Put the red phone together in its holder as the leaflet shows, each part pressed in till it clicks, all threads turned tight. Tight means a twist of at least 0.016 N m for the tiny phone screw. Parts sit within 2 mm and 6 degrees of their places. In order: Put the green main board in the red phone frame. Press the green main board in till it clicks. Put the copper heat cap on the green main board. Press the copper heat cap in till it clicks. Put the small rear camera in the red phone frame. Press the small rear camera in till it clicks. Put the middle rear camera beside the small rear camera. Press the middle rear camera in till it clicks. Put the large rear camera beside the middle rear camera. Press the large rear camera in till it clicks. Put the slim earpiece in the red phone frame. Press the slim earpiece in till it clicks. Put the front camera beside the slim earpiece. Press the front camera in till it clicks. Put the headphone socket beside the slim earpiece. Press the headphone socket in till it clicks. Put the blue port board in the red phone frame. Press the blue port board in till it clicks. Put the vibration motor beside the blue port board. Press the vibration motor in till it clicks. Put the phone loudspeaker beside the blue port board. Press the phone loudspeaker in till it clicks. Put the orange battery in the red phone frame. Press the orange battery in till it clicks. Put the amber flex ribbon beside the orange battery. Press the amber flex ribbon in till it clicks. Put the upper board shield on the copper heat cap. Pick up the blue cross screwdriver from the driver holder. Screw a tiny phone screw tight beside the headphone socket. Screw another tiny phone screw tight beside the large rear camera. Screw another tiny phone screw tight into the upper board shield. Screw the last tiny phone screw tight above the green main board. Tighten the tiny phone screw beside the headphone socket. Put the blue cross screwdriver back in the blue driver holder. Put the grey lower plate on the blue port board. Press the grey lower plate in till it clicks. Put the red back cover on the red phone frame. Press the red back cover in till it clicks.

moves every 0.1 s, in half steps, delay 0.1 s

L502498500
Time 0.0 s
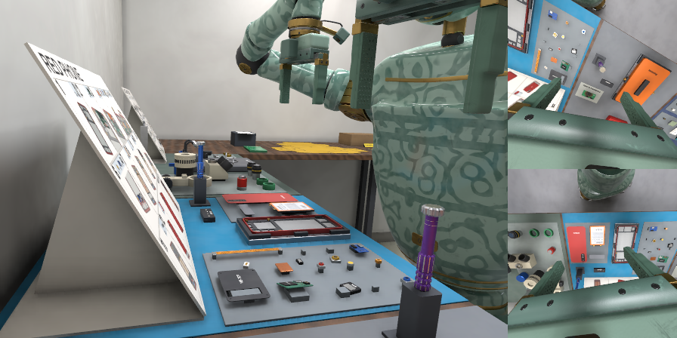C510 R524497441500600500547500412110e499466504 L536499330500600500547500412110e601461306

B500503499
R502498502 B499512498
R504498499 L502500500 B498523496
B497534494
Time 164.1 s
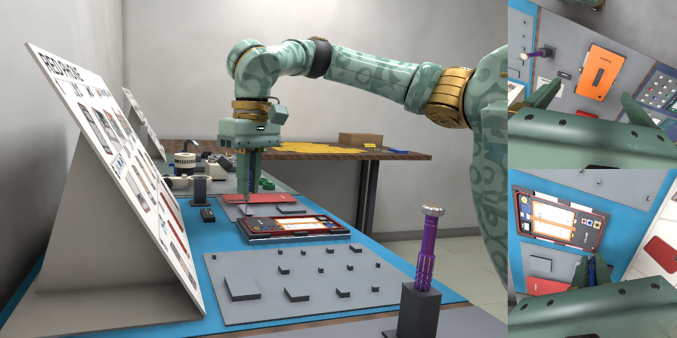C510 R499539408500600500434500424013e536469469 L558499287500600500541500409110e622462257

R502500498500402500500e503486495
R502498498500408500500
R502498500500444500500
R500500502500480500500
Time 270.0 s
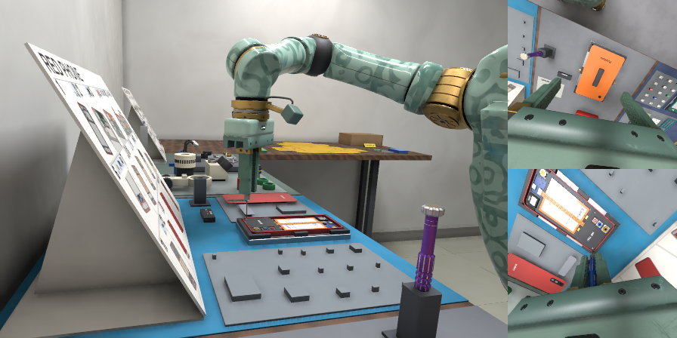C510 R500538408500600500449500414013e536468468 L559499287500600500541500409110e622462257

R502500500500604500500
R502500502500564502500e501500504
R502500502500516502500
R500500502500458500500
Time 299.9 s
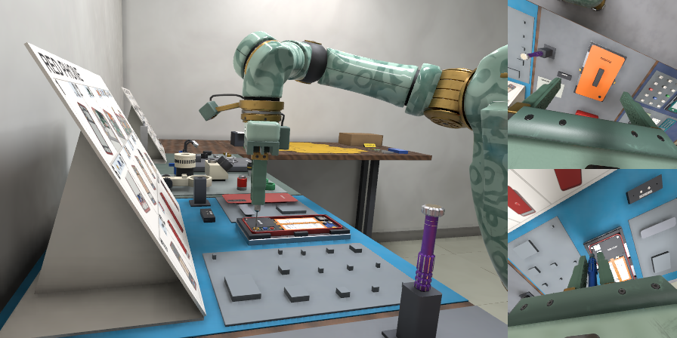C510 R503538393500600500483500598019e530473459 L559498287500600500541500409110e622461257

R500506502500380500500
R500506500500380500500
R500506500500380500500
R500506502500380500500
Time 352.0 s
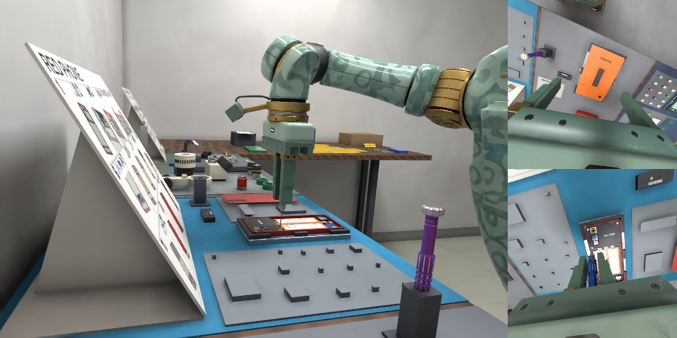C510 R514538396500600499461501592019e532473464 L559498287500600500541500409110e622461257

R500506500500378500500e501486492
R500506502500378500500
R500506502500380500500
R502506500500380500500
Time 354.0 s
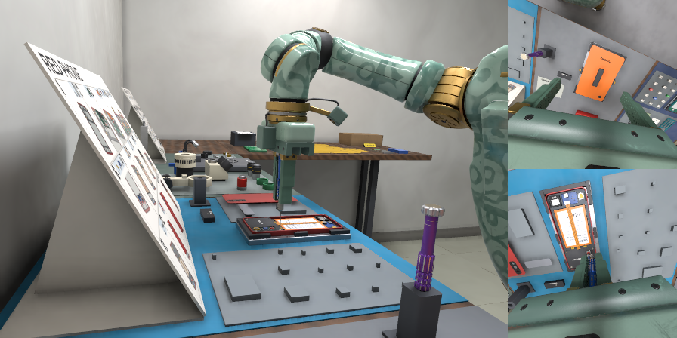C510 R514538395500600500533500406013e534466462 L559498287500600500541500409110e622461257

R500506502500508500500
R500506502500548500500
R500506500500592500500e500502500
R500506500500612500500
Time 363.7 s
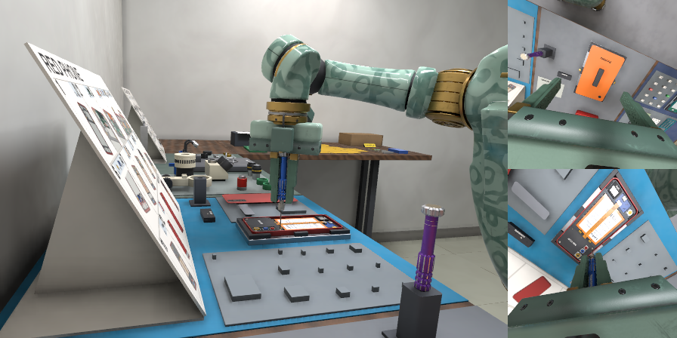C510 R514538395499600500597501475013e531480465 L559498287500600500541500409110e622461257

R497486505500496498500
R476480518500480500500
R453482535500462500500
R429490553500446500500
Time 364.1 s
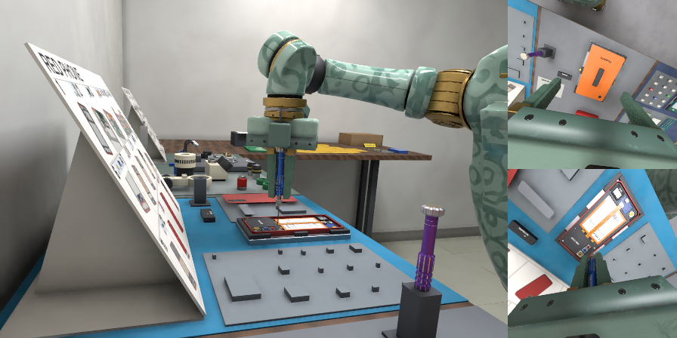C510 R512536397500600500598500481013e532479466 L558499287500600500541500409110e622461257

R410496564500434502500
R403502569500428502500
R405506569500430502500
R418510559500440502500
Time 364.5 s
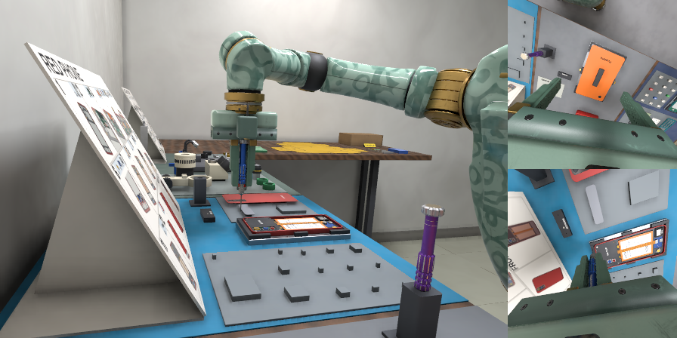C510 R494536410501600500596500526013e534477470 L559498287500600500541500409110e622461257

R438512544500452502500
R465508525500472502500
hold
hold
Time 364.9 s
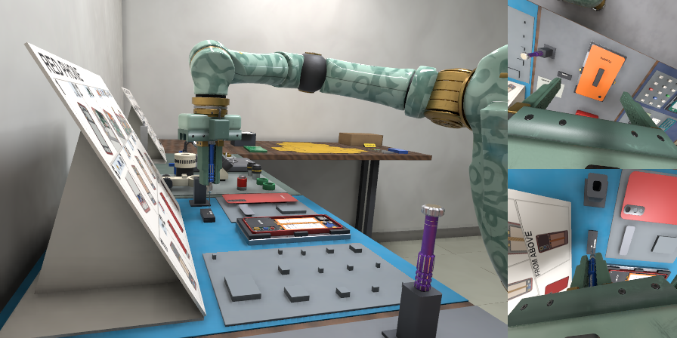C510 R480538420500600500582500558013e533478469 L558499287500600500541500409110e622461257

hold
hold
hold
R502500498
hold
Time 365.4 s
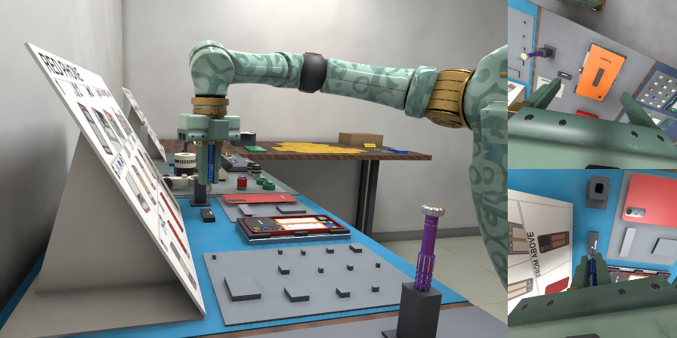C510 R480538420500600500581500558013e533478469 L558498287500600500541500409110e622461257

hold
hold
R502506500
R502512500
R500512500
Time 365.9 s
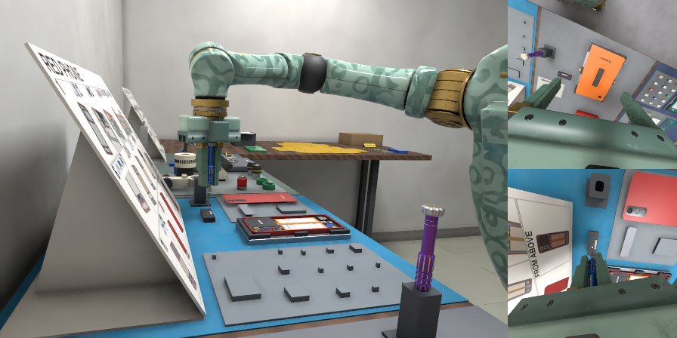C510 R480539420500600500581500558013e533478469 L559498287500600500541500409110e622461257

R500506500
R502504500
hold
R502498502
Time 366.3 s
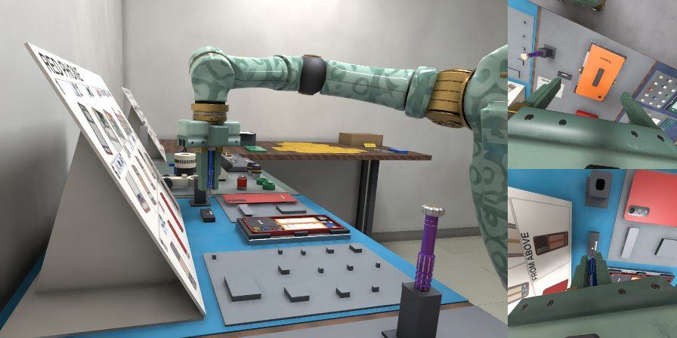C510 R480541420500600500581500558013e533479469 L559498287500600500541500409110e622461257

R500492502
R500484500
R502480500
hold
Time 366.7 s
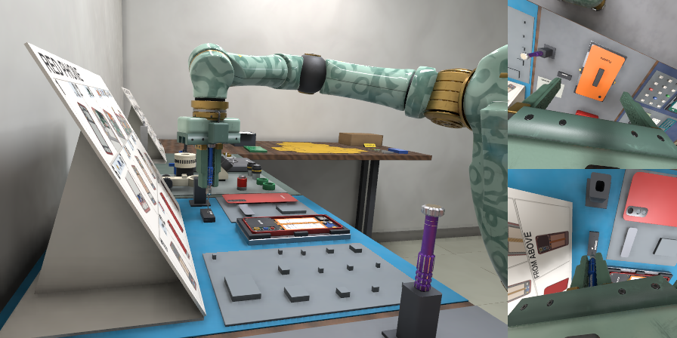C510 R480539420500600500581500558013e533479469 L558499287500600500541500409110e622461257

hold
hold
hold
R508496497500476500500
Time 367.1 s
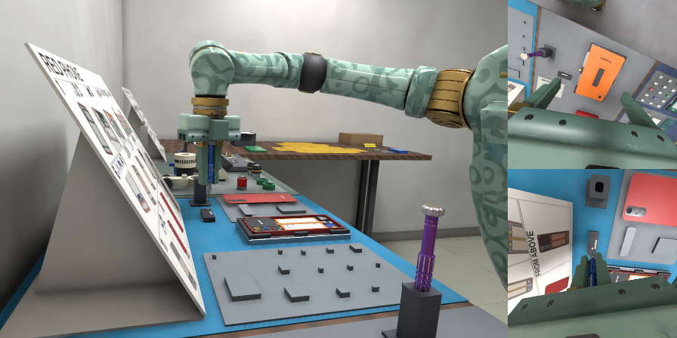C510 R480538420500600500581500558013e533478469 L558499287500600500541500409110e622461257

R514494496500448500500
R519492495500424500500
R523492494500410500500e507482507
R525492494500404500500
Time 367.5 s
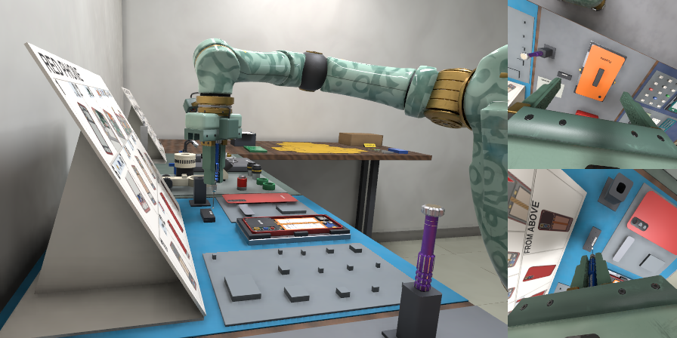C510 R483537419500600500550500587013e534477469 L558499287500600500541500409110e622461257

R525494492500402500500
R525494492500402500500
R525494492500402500500
R525494492500402500500
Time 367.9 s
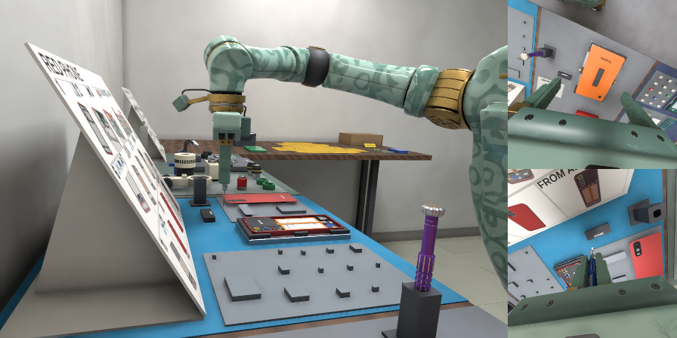C510 R489536417500600501479499598013e535474471 L558498287500600500541500409110e622462257

R525496494500402500500
R525496494500402498500
R525496492500402498500
R525498492500402498500
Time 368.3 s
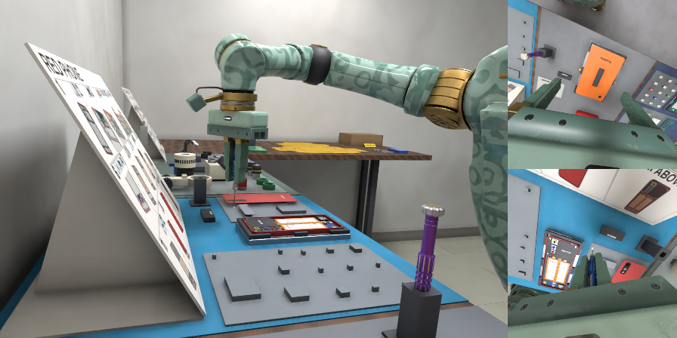C510 R494535415500600501418500558013e537473472 L558499287500600500541500409110e622462257

R525498494498404500500e505488507
R525496494498404500500
R525496494500402500500
R525500492500402498500
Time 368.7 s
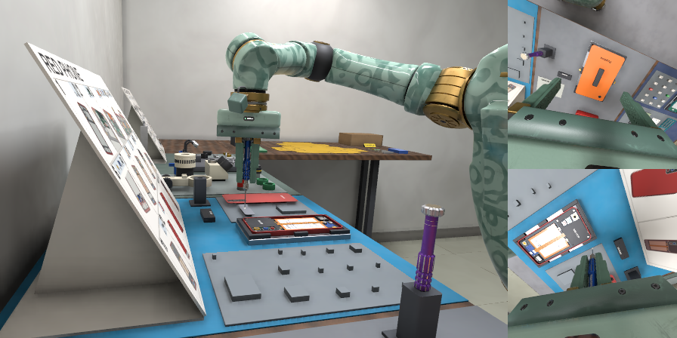C510 R499535414500600500401500489013e538471474 L559498287500600500541500409110e622461257

R525498492500402498500
R525498494500402500500
R525500494500402500500
R523500493500402500500e504490501
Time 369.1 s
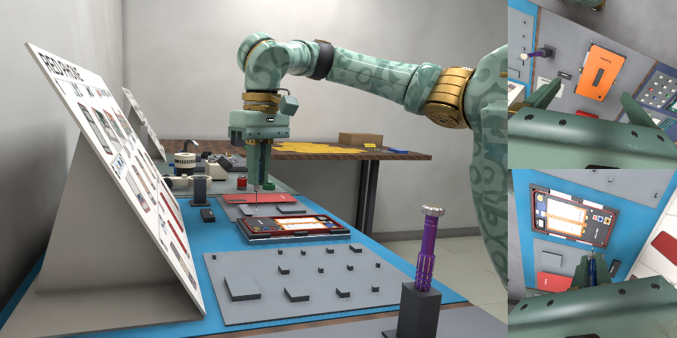C510 R504535412500600500434500425013e539470474 L559499287500600500541500409110e622461257

R523500493500404500500e504488499
R521500495500418500500e504490501
R518502495500436498500
R510500499500464498500
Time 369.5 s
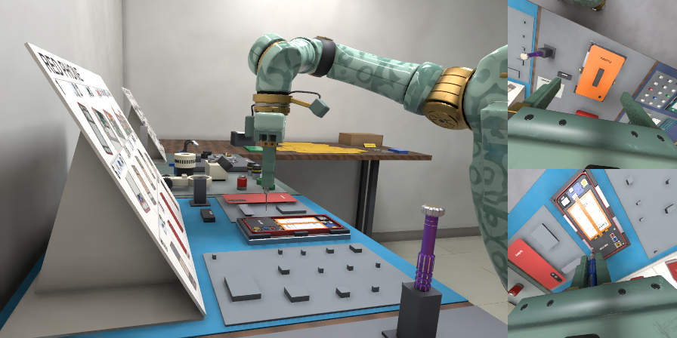C510 R509535410500600500493500400013e539468474 L558498287500600500541500409110e622462257

R504500499500488500500
hold
hold
R500504502
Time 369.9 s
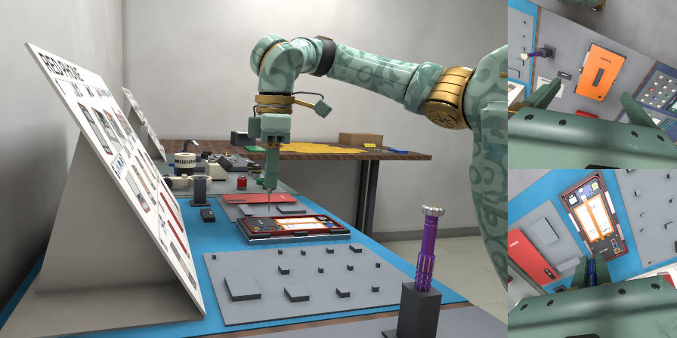C510 R510536410500600500504500400013e539468474 L558499287500600500541500409110e622461257

R500510502
R500510502
R502506502
R502502502
